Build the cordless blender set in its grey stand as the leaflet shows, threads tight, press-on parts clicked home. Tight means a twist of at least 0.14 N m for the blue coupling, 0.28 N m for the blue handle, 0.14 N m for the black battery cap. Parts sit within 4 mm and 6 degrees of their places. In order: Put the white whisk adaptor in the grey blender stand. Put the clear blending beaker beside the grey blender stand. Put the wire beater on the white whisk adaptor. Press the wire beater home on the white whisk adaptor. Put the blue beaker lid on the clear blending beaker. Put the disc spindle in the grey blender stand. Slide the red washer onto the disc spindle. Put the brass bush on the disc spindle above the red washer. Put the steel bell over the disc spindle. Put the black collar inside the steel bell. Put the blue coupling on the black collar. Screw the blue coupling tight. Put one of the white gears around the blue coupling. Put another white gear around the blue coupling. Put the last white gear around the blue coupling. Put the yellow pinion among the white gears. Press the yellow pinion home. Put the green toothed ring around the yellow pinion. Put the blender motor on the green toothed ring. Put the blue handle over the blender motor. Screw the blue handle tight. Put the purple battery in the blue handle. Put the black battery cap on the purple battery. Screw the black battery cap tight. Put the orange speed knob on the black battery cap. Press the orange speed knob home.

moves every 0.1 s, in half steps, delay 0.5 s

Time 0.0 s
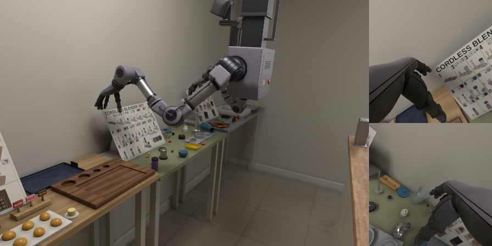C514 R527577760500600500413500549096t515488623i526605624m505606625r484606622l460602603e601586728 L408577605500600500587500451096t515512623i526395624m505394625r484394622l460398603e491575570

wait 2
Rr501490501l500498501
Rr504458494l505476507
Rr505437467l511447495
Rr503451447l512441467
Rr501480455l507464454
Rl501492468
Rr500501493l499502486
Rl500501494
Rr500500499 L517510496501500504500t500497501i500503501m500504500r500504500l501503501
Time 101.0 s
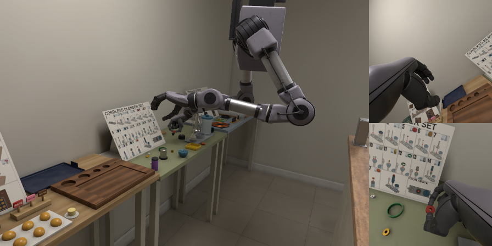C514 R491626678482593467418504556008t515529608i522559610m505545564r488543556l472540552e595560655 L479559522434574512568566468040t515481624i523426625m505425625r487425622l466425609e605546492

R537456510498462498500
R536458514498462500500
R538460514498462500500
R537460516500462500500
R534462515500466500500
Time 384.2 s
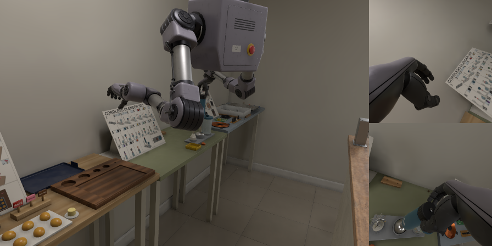C514 R535571724502600501433501575049t515515624i523578626m505578625r489540566l473538559e588544638 L427559565458574552530566431040t515481624i523426625m505425625r487425622l466425609e503546459

R500500500t503540487i499482495m500484494r500500497
Rt504541485i498479494m500481493r500500497l500500497
Rt505541485i498477494m500479492r500500497
R500502500r500500497l500500498
R500506498r500500497l500500498
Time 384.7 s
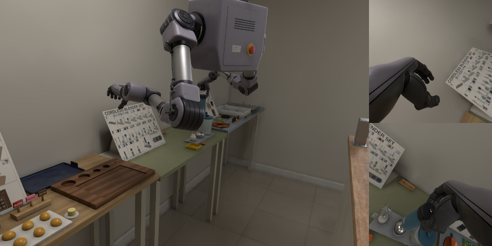C514 R535571724500600501416500554042t515517624i523574625m505573625r489540566l473538559e592541642 L427559565458574552530566431040t515481624i523426625m505425625r487425622l466425609e503546460

R500512498t505541484r500500497l500500498
R501514496500504500500
R501514496500536500500r500501498l500501498
R501514496498572500500
R499514496498588500500
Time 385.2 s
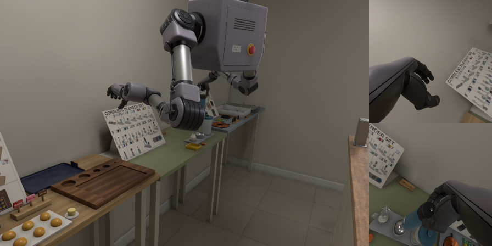C514 R535571724500600501416500554039t514519624i523573625m505573625r489540561l473538555e592541642 L427559565458574552530566431040t515481624i523426625m505425625r487425622l466425609e503546460

R500514498500590500500t506541485r500501499l500501498
R500514498500592500500
R501514496498594498500
R501514496498594498500r500501499l500501500
R500514498498592498500
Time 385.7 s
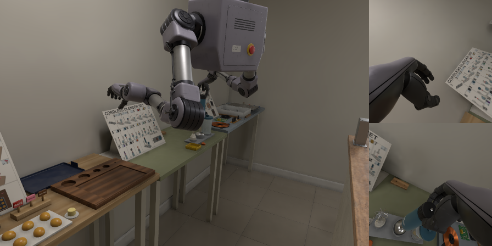C514 R535571724500600501433499574039t514519624i523573625m505573625r488541558l473539553e590544638 L427559565458574552531566431040t515481624i523426625m505425625r487425622l466425609e504546460

R500514498498592498500
R501514496498590498500
R501514496498576498500
R501514496498562498500
R501514496498554498500t509542484
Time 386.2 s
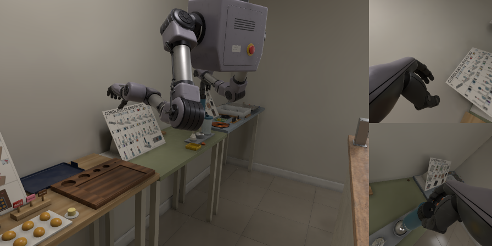C514 R535571725499600500510500600039t514519624i523573625m505573625r488542556l472540551e570550632 L427559565458574552530566431040t515481624i523426625m505425625r487425622l466425609e504546460

R503514497498552498500
R502514498498552498500
R503514497498550500500t511542484
R503514495498538500500
R503514495498524498500
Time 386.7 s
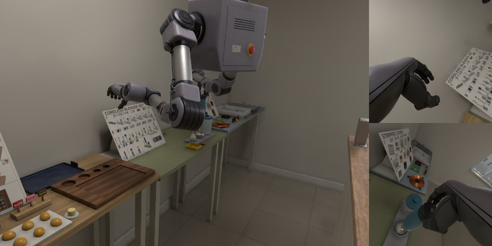C514 R535571725500600500573500568039t511519624i523572625m505573625r488543556l472540551e552543636 L427559565458574552530566431040t515481624i523426625m505425625r487425622l466425609e504546460

R501514496498518500500
R501514496498516500500t511543484m500481493
hold
hold
R501506494t508534490i499484496m500485495
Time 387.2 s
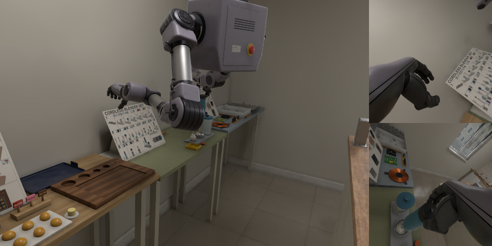C514 R535571725500600500594500533039t511518624i523572625m505572625r488543556l472540551e545534642 L427559565458574552530566431040t515481624i523426625m505425625r487425622l466425609e503546460

R501498496t503512498i499495499m500495499
R500498498t499500500i500499500m500501500
Rt499499500i500501500
Rm500501500
R500498500500502500500t500500499i500501500
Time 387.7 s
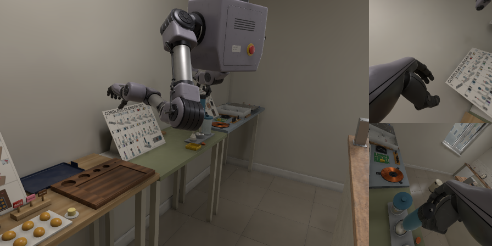C514 R535571725500600500597500524039t513518624i523572625m505572625r488543556l472540551e543531644 L427559565458574552530566431040t515481624i523426625m505425625r487425622l466425609e503546460

Rt500498500i500503500m500503500
Rt500495500i501506500m500507500r500499503l500499502
Rt501495500i501507500m500508500r500498506l500499504
Rt501498500m500505500r500497507l500499504
R502498498i500502500m500501500r500499505l500499505
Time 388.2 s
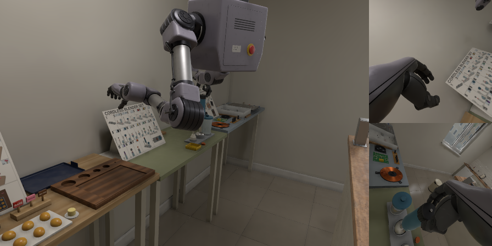C514 R535571725500600499597500523044t514515624i523574625m505574625r488543556l472540551e543531644 L427559565458574552530566431040t515481624i523426625m505425625r487425622l466425609e503546460

R515480495500498500500r500500504
R533466491500496500500t501504500i500498500m500499500r500500503l500499504
R565482485502490500500t500506500i500495500m500495500l500499502
R593510477500484498500
R606528471498480498500t500504500i500498500m500499500
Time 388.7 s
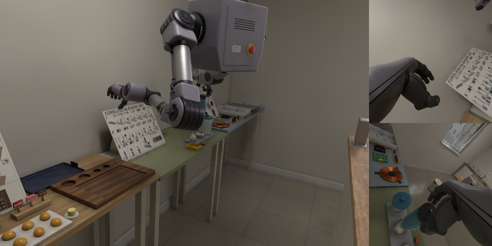C514 R535571725500600499597500523057t514511624i524582625m505582625r489540562l473539555e543530645 L427559565458574552530566431040t515481624i523426625m505425625r487425622l466425609e503546460

R603536467498478500500t501516498i500493499m500494499r500500498l500500498
R571558446498480498500t502527495i499488498m500489497r500500497
R537568424499480496500t501530493i499487498m500487497r500500497l500500497
R479548426500480498500t499489502i501506501m500505502r500500502l500500502
R439540430500480500500m500509503
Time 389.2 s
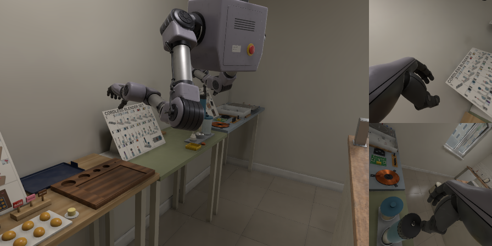C514 R554567721500600501594500533048t515514624i523577625m505578625r489540566l473538559e562543640 L427559565458574552530566431040t515481624i523426625m505425625r487425622l466425609e503545459

R420544432500480500500i501509501l500500502
R423554439500482500500
R440572455500482500500
R456590468500480500500
R474604480500480500500
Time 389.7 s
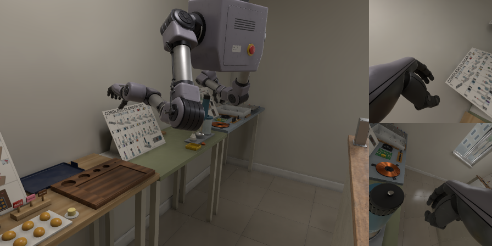C514 R559579705501600501587499549026t516530622i523571625m505572625r489540565l473538558e576554626 L427559565458574552531566431040t515481624i523426625m505425625r487425622l466425609e503546460

R484612488502480500500
R495614497502480500500
R500612502502480500500
R502608502502482500500
R502600500502484502500
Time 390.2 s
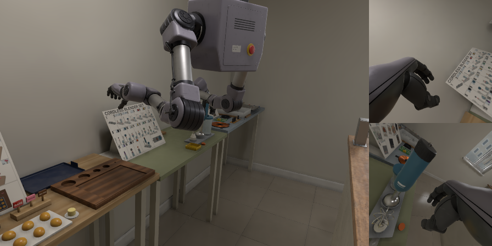C514 R543598693501600501577499564044t515518624i523576625m505576625r489540566l473538559e565560608 L427559565458574552531566431040t515481624i523426625m505425625r487425622l466425609e504546460

R502580500500486502500
R502560502500490500500
R501532504502496500500
hold
hold
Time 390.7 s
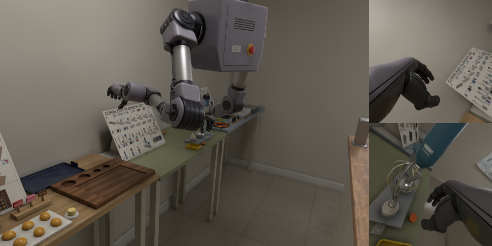C514 R541627692502600501564498576044t515518624i523576625m505576625r489540566l473538559e565562603 L427559565458574552531566431040t515481624i523426625m505425625r487425622l466425609e503546460

hold
hold
hold
R495520505
R490540508t500503500i500499500m500498500
